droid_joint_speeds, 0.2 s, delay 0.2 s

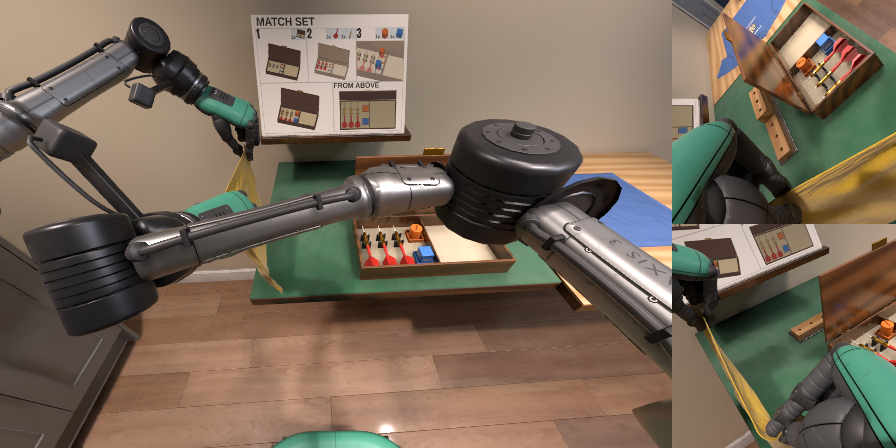R joints 96 -7 -90 106 38 -113 166, 404 180 250, 53 47 -70, 66 -75 0, 0, tips 5 47 123, 18 44 123, 6 45 63, -10 43 56, -22 42 51. L joints 94 39 -74 62 111 -80 -68, 613 190 252, 17 1 -99, -5 100 0, 0, tips 13 -38 125, 17 -50 125, 6 -45 63, -10 -43 56, -22 -42 51. Torso joints 274. Base. Head 0 39. Camera 126 0 512, 72 -1 -69, -1 -100 0

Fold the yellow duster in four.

[-0.25, 0.39, -0.06, 0.40, -0.29, -0.05, -0.04, 1.00, 0.000, 0.000, 0.000, 0.000, 0.000, 0.000, 0.000, 0.000, 0.000, 0.000, 0.000, 0.000, 0.000, 0.000, 0.000, -0.09, -0.16, -0.06, 0.08, -0.09, 0.22, 0.15, 1.00, 0.000, 0.000, 0.000, 0.000, 0.000, 0.000, 0.000, 0.000, 0.000, 0.000, 0.000, 0.000, 0.000, 0.000, 0.000, -0.005, 0.000, 0.000, 0.00, 0.00, 0.00]
